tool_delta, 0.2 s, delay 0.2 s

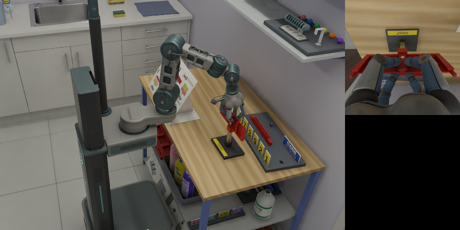R 342 1067 1398, 17 98 6, 43 -13 89, 19, tips 0 -20 157, 21 0 157, 0 18 156, -19 0 156. Base. Camera 2093, 2 61 79, 100 -4 0

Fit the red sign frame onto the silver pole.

R502498520500500500485t500511495i482497490m503490496r510496496 B500500500
